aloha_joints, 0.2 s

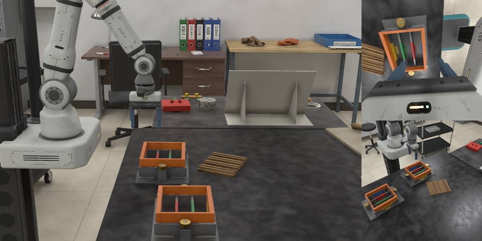R joints -1 6 141 0 33 90, 372 3 182, 0 0 -100, -100 -2 0, 84. Torso joints 534. Base. Camera 543 -1612 719, -3 95 -31, 100 3 1
[-0.010, 0.113, 2.463, 0.001, 0.567, 1.565, 0.76, 0.534, 0.000, 0.000, 0.000]

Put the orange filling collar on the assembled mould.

[-0.013, 0.105, 2.460, 0.001, 0.577, 1.568, 1.00, 0.534, 0.000, 0.000, 0.000]
